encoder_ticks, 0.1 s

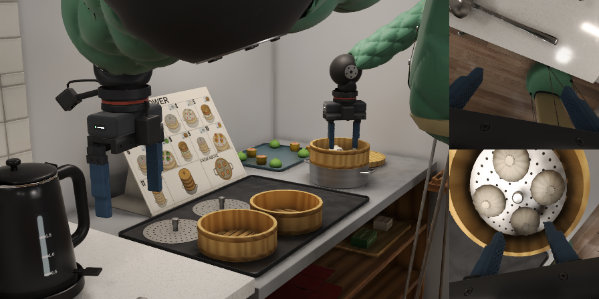R joints 31 92 -68 122 69 -58 95, 455 -565 123, 0 0 -100, -86 -52 0, 56. L joints 40 83 -57 136 74 -82 52, 481 406 265, 0 0 -100, 0 -100 0, 110. Torso joints 945. Base. Camera 2 1055 529, 44 -86 -25, -89 -45 -1
2404,3091,1272,3436,2837,1383,3133,56,2498,2995,1400,3597,2887,1116,2644,110,945,0,0,2048

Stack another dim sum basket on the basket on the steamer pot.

2421,3102,1301,3488,2851,1335,3101,56,2499,2995,1400,3597,2887,1115,2644,110,945,0,0,2048
